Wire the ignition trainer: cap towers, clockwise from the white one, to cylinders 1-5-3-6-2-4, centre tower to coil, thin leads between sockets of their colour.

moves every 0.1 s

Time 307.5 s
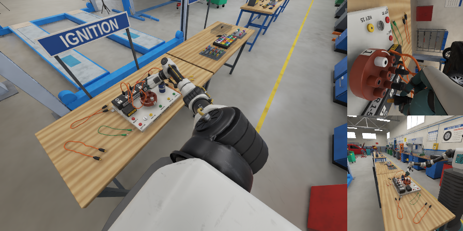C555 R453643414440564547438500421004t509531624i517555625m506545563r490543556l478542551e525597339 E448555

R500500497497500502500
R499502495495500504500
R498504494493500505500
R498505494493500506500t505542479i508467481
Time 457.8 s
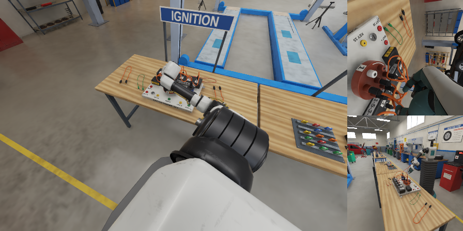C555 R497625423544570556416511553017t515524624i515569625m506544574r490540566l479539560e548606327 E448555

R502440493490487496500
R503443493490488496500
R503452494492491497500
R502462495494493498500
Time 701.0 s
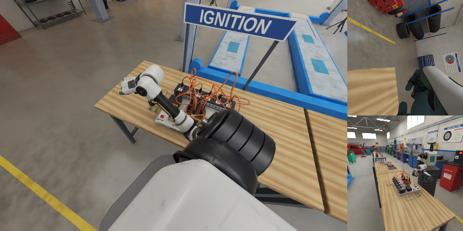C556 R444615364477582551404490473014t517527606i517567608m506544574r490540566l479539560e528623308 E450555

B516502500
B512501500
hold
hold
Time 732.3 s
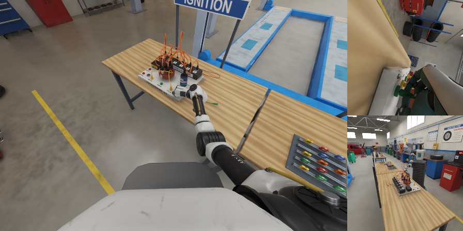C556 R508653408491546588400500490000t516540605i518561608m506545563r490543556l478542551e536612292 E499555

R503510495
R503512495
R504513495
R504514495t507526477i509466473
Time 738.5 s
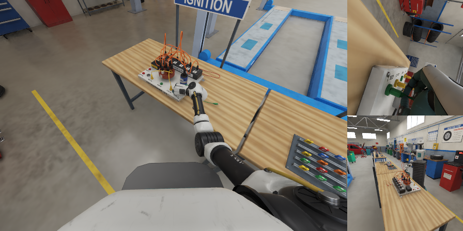C556 R507649408491547588401500490000t518537606i519553607m507544564r490541557l479541552e534612292 E499555

R501504499r500502499
R501506499m500501499l500501499
R501508498
R501511498
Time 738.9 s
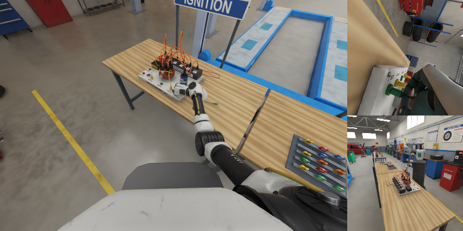C556 R507649409491546588401500490000t517538605i519553607m507545562r490543556l478542551e535612293 E499555

R502513498
R502514497
R502515497
hold
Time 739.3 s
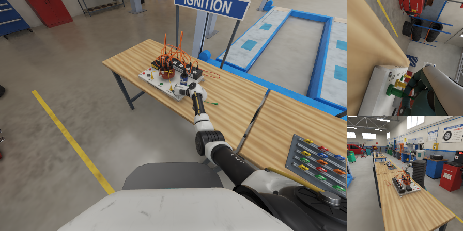C556 R507650410491546588401499490000t516538605i519554607m507545562r490543556l478542551e535612293 E499555

hold
R502515497
R503517496
R503518496
R503520496
hold
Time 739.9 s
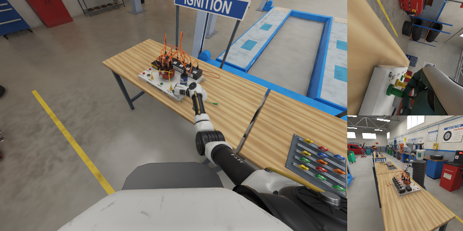C556 R507650410491546589400499490000t515538604i519554607m507545562r490543556l478542551e536612294 E499555

hold
R502521495
R502521493497500500500
R503521493
R505522494
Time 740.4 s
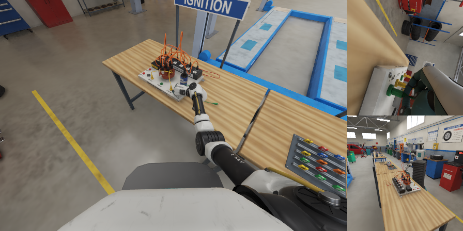C556 R507650410491546588400498491000t515539604i519554607m507545562r490543556l478542551e536612293 E499555

R505522495
R505522497
R504522497
R502523497
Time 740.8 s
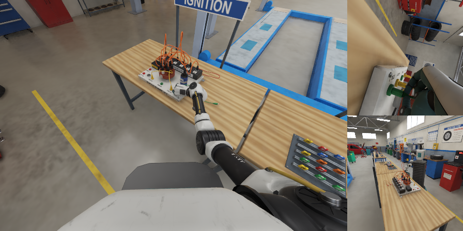C556 R508650410491546588400498491000t515539604i519555607m507545562r490543556l478542551e536611295 E499555

R501523496
R501523495
R501523494
R502523493
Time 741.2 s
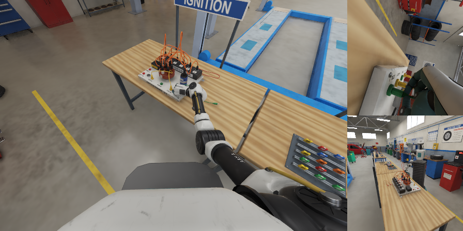C556 R507650410491546588400498491000t515539604i519554607m507545562r490543556l478542551e535611295 E499555

R503524493
R503524494
R503524495
hold
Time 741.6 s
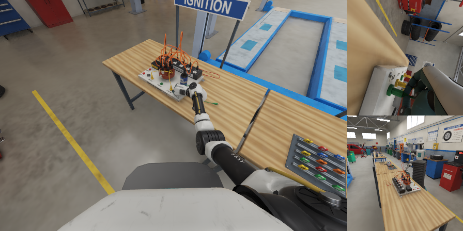C556 R507650410491546588400498491000t515539604i519555607m507545562r490543556l478542551e536611295 E499555

hold
R504525493498499498500
R506525492
R506525493
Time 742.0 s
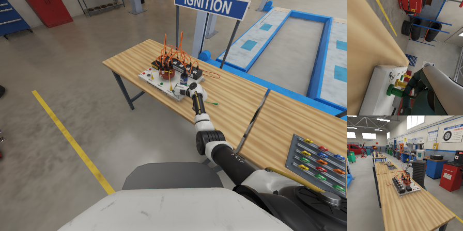C556 R508650410491545589400498490000t515539604i519555607m507545562r490543556l478542551e536612294 E499555

R506526495497499498500
R505526497
R503526497
R501526496498499498500
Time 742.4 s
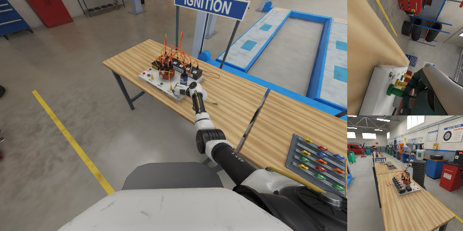C556 R507650411491546588401499490000t515539603i519555606m507545562r490543556l478542551e536611296 E499555

R500526494
R501526493
R502526491
R504526490
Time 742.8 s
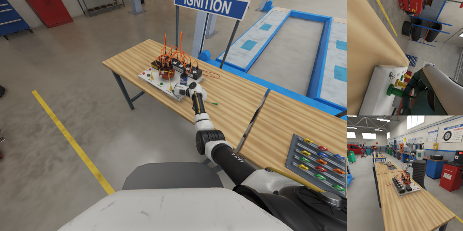C556 R507650410491545589401499490000t515539604i519555607m507545562r490543556l478542551e536611295 E499555

R505526491
R504526493
R503526494
hold
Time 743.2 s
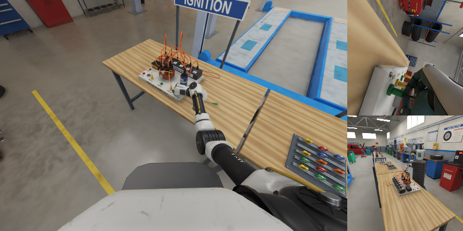C556 R508650410490545589401499490000t515539604i519555607m507545562r490543556l478542551e536611295 E499555

hold
R505527494
R507527494
R506527496497500498500
R504527497
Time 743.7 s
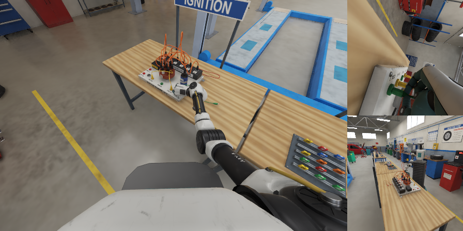C556 R508650411491546588401499490000t515539603i519555606m507545562r490543556l478542551e536611295 E499555

R502527497
R500527495
R500527493
R501527491
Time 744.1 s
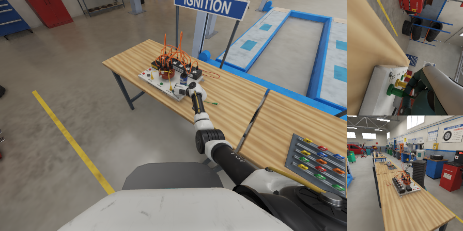C556 R507650411491546589400499491000t515539603i519555606m507545562r490543556l478542551e535611296 E499555

R503527490
R505527490497499499500
R507527491
R507527493
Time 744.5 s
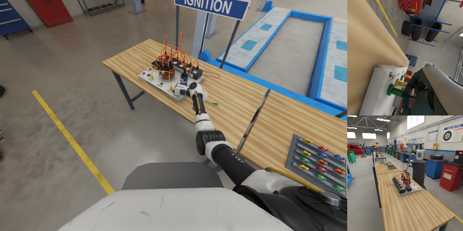C556 R508650410491546588400498490000t515539604i519555607m507545562r490543556l478542551e536612294 E499555

R505527494
R503527494
hold
hold
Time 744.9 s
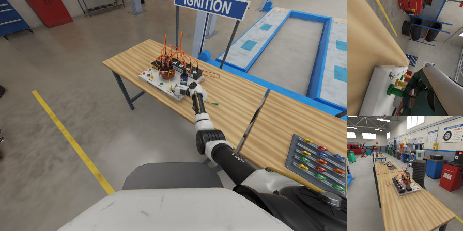C556 R508650411491546588400498490000t515539604i519555607m507545562r490543556l478542551e536611295 E499555

R501513496t504513493i503483491m500499501l500500501
R500500498t503504498i501494496m500499505r500499502l500500503
R499497499t502493502i499506500m500499508r500498507l501498506
R500497499t502489503i499511500m500500507r500498506l501498507
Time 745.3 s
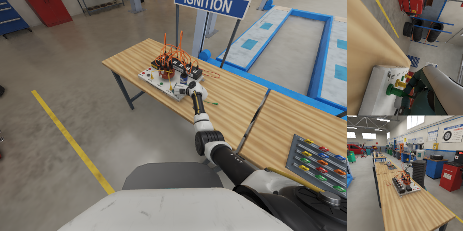C556 R507649408491549587401499490000t517536605i519558607m507544568r490541560l478541555e535612292 E499555

R499497497t501487504i499512501m500500505
R498496495t500493501i499508501r500500502l500499503
Ri500502500m500499504r500500502
Rt500501499i500499500r500500502
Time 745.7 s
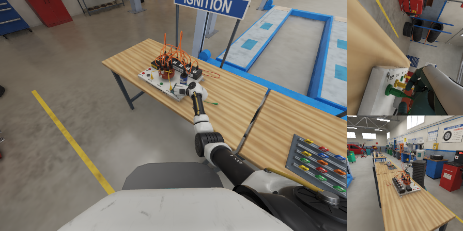C556 R507649408491548587401500490014t517527607i518567607m507543573r490540564l478539559e534613291 E499555

R499499499r500500502
Rr500500502
Rt500505500i500495500
hold
R499499498500500499500i500495500
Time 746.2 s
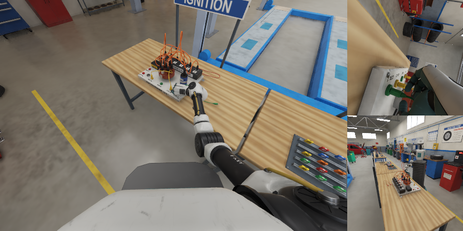C556 R507649408491548587401500490009t518530607i518564608m507543574r490540566l478539559e534613291 E499555

Ri501495500
Rt500501499i501495500
Rt500502500i501495500
Rt500503500i500495500
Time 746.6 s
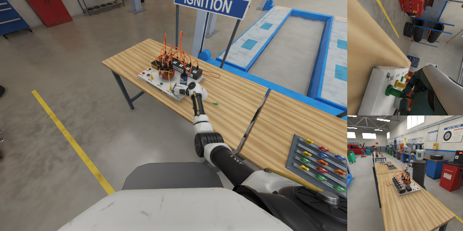C556 R507649407491548587401500490003t518533606i519558608m507543574r490540566l478539559e534613291 E499555

Rt500503500i500495500
Rt500504500i499500500
Ri500501500
Rt500501499i501497499
Rt501506496i502490495m500500498r500500498l501500499
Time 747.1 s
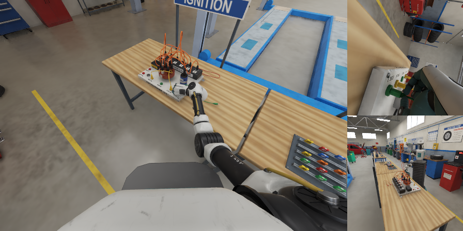C556 R507649407491548587401500490000t518537606i519556608m507543574r490540566l478539559e534613291 E499555

Rt502511492i503485491m500500497r500500497l501500497
Rt502514491i503484489m500500497
Rt502513493i503486491m500500497r500500497
R500499499t501508496i502490494m500500497r500500497l501501498
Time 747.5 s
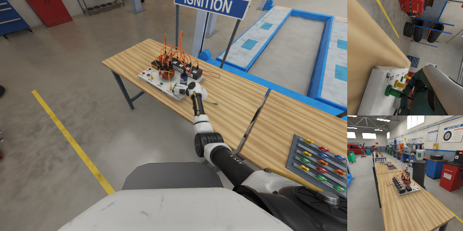C556 R507649408491548587401500490000t518537606i519555608m507543571r490540563l479539556e534613291 E499555

Rt501509495i502489493m500500497l501501498
Rt501511494i503487492m500500497r500500497l500500498
Rt501512493i503486491m500500497l500500498
Rt501514492i502484490m500500497r500500497l500500498
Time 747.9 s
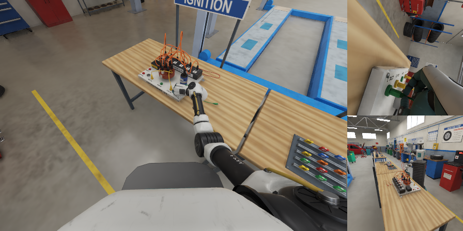C556 R507649408491548587401500490000t518537606i519554609m507543567r491540559l479540554e534613291 E499555

Rt502515491i504484489m500500497l500501498
Rm500500497r499501498
Rm500501498l500501499
hold
Rm500501499r500501499l500501499
Rt502516490i504482488
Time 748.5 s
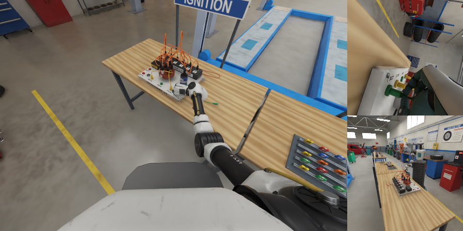C556 R507649408491548587401500490000t518537606i519554609m507544563r490541557l478541551e534613291 E499555

R500501500t502517489i504481487r500501499
R500502501r500502499
R501505501t502518489i504481486
R501507500
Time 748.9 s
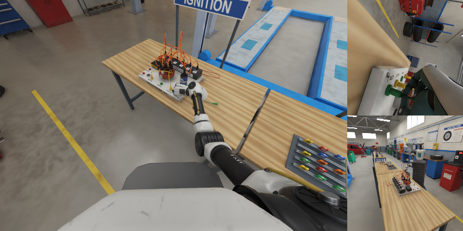C556 R507649408491548587401500490000t518537606i519554609m507545563r490543556l478542551e534612292 E499555

R501509500
R502512499
R502514499
R501515499
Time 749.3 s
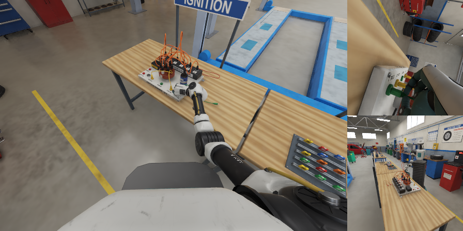C556 R507649409491547588400500490000t516538605i519555609m507545563r490543556l478542551e535612293 E499555

R501515499
hold
hold
R501516498499499500500
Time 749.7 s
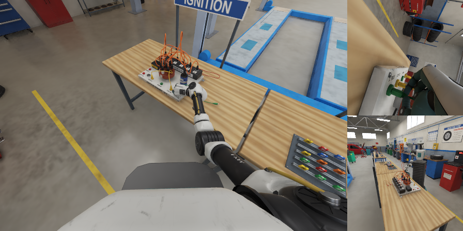C556 R507650409491547588401500490000t515538605i519554608m507545563r490543556l478542551e535612293 E499555

R502517497499500501500
R502518496499500500500
R502519496
R502520497
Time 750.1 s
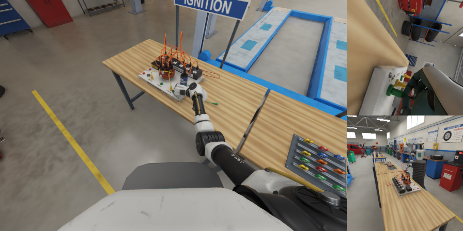C556 R507650410491545589400498490000t515538605i519555608m507545563r490543556l478542551e536612293 E499555

hold
hold
R502520495
R502521493
hold
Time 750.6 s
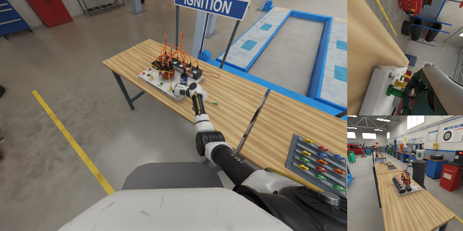C556 R507650409491545589400498490000t515538605i519555608m507545563r490543556l478542551e536612293 E499555

R504521494
R504522496
R504522497
R503522498
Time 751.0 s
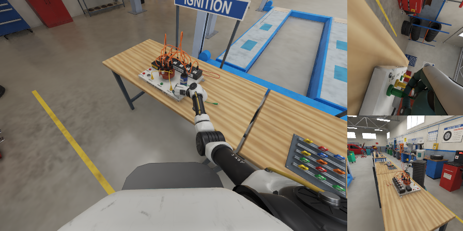C556 R508650410490545589400498490000t515539605i519555608m507545563r490543556l478542551e536612294 E499555

R501522498
R500522497
R500522496
R500523494
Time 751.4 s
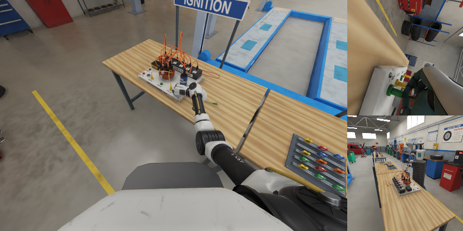C556 R507650410491545589400498490000t515538605i519555608m507545563r490543556l478542551e535612295 E499555

R501523493
R502523494
R502523495
hold
